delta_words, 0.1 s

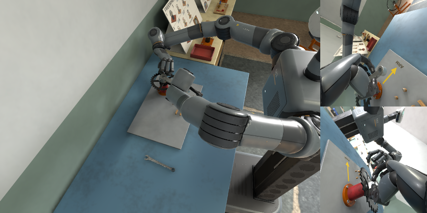R 0 741 773, -16 74 -65, 55 -48 -68, 0, tips 17 34 107, 25 57 110, 6 44 69, -13 40 61. L 75 742 696, -28 94 21, -41 8 -91, 4, tips 17 -32 107, 25 -59 109, 6 -45 63, -14 -43 56. Camera 1682, -2 79 61, 100 3 0

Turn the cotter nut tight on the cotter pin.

R down 1 near 1 tipaway 9 tipleft 13 open 2t500498500i500501500m500500500r500500500 L left 1 down 2 near 1 tipaway 0 close 4t503490496i499511494m500500500r500500500
